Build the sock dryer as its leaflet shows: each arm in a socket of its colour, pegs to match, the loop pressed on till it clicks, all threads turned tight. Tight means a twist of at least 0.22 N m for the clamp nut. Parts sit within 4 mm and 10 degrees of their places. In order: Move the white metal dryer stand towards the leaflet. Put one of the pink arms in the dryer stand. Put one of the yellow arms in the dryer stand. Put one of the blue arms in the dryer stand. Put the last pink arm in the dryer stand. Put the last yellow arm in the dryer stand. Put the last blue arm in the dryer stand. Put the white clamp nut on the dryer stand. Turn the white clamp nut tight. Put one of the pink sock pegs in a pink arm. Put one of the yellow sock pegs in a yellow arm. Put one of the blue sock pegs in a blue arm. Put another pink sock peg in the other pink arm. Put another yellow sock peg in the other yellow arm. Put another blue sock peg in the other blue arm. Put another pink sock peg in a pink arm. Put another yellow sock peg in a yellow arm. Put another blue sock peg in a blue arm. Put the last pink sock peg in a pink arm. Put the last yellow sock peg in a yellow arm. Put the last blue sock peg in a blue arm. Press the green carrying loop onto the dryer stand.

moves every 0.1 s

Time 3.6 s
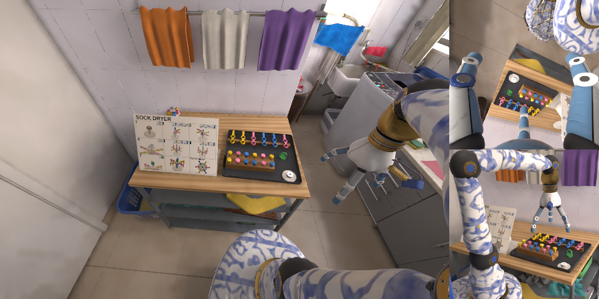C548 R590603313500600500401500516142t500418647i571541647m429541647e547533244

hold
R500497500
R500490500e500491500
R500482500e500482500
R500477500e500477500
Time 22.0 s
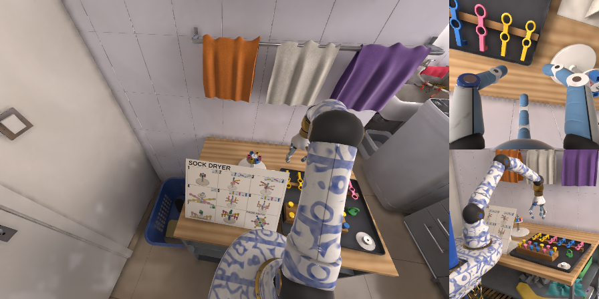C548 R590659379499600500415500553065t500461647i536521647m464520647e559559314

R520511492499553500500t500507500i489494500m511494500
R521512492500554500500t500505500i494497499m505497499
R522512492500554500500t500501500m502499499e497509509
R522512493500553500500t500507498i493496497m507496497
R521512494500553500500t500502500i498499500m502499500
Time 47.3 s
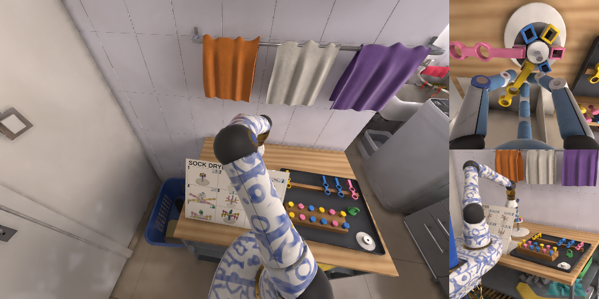C548 R536667378495600503579506439021t500475647i513508646m488508646e508566311

Rt500499500
Rt500503500i502501501
Rt500505500
hold
Rt500502500
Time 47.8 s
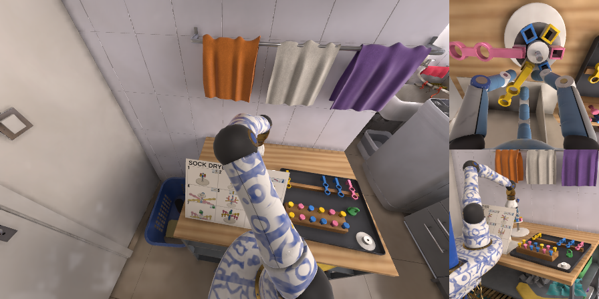C548 R536667378495600503579506439030t500477647i519511646m481511647e508566311

hold
R500499500
R502492500i501501501
R507487499
R526489496500497499500
R546496494500494499500t500497500i502501499m497501500
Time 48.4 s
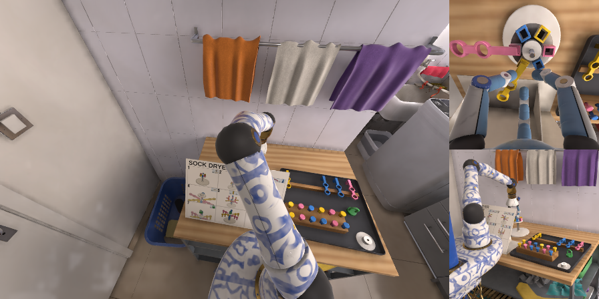C548 R540663377495600503580505441030t500477647i520512647m481511647e511564310

R559502493500493499500t500494500i504502499m495503500e526500514
R563505492499492499500t500495500
R563507492500492498500
R564508492500492498500
R564509492500492498500
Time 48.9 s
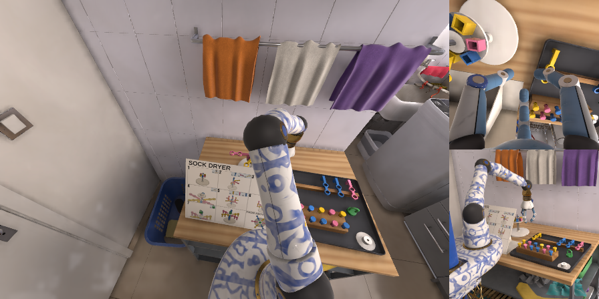C548 R572666373497600501588503453040t500472647i524514646m476514647e527565318

R564510492500492499500
R563511492500492499500e538514515
R564511492500492498500
R562512493500492498500
R562513493501492498500
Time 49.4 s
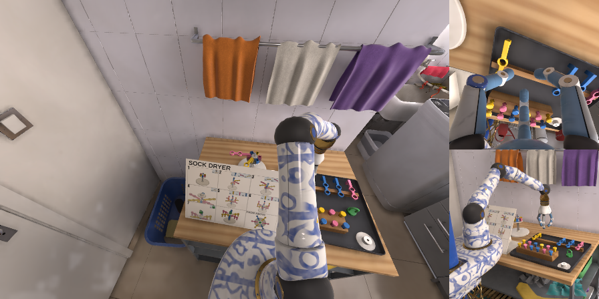C548 R606672369498600500594501466041t500472647i524514646m476514647e549573326

R563514492501492498500
R561514492500492499500
R552514493500493499500
R541514495501495499500e530522501
R526513497501497499500
